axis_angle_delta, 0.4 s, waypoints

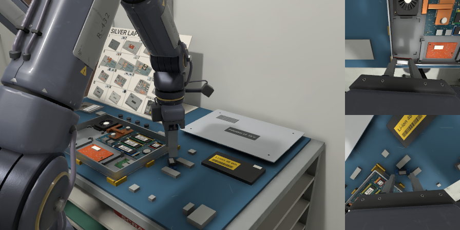R 478 -76 60, 1 1 -100, -63 -78 -1, 42. L 361 235 70, 0 1 -100, -9 -100 -1, 35. Base. Camera -31 -531 431, 69 61 -39, 66 -75 -2

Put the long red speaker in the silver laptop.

right position: 0.0 0.0 0.0
left position: -1.0 -0.5 -0.6; rotation: -0.07 0.03 1.00 4.7; gripper: 3.1
base: 0.0 0.0 0.0
